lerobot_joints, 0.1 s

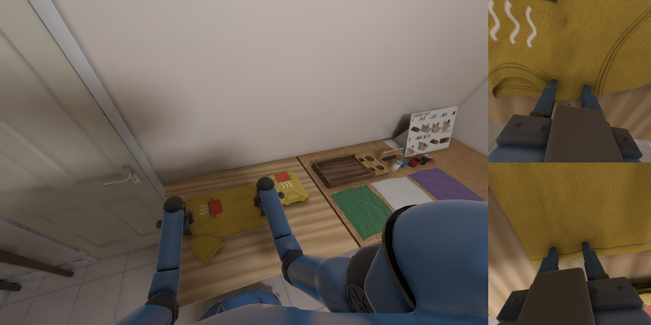R joints 0 9 93 0 -103 -91, 493 -219 15, 0 0 -100, 100 0 0, 45. L joints -7 10 93 0 -103 -83, 492 163 14, 0 0 -100, -100 1 0, 46. Torso joints 787. Base. Camera 106 -20 819, 67 -18 -72, -26 -97 0
{"right_j1.pos": 0.5, "right_j2.pos": 9.5, "right_j3.pos": 93.1, "right_j4.pos": 0.0, "right_j5.pos": -102.6, "right_j6.pos": -90.6, "right_grip.pos": 48, "left_j1.pos": -7.2, "left_j2.pos": 9.8, "left_j3.pos": 92.7, "left_j4.pos": 0.0, "left_j5.pos": -102.6, "left_j6.pos": -83.1, "left_grip.pos": 49, "t1.pos": 786.9, "forward.pos": 0.0, "left.pos": 0.0, "turn_left.pos": 0.0}

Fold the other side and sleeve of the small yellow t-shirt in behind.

{"right_j1.pos": 0.4, "right_j2.pos": 9.9, "right_j3.pos": 92.2, "right_j4.pos": 0.0, "right_j5.pos": -102.1, "right_j6.pos": -90.6, "right_grip.pos": 42, "left_j1.pos": -7.1, "left_j2.pos": 10.2, "left_j3.pos": 91.8, "left_j4.pos": 0.0, "left_j5.pos": -102.1, "left_j6.pos": -83.2, "left_grip.pos": 38, "t1.pos": 786.5, "forward.pos": -0.1, "left.pos": 0.0, "turn_left.pos": 0.0}
